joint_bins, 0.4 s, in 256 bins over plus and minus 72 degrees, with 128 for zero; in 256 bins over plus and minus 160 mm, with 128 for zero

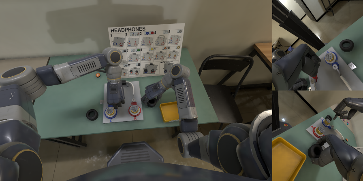R joints 14 14 -13 91 42 -108 -89, 384 -120 824, 0 0 -100, -18 98 0, 50, tips 16 15 124, 24 80 125, 6 79 125, -10 43 56, -22 42 51. L joints 21 71 -94 81 103 -103 -120, 356 79 898, 1 0 -100, 100 -6 1, 0, tips 21 -44 80, 17 -48 125, 6 -43 74, -10 -41 66, -22 -39 59. Torso joints 612. Base. Head -5 60. Camera 100 -6 1456, 50 -4 -87, -9 -100 0

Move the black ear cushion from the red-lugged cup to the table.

128 128 128 128 128 128 128 94 128 128 128 128 128 128 128 128 128 128 128 128 128 128 128 118 145 105 137 129 130 88 0 128 128 128 128 128 128 128 128 128 128 128 128 128 128 128 127 128 128 128 128 128
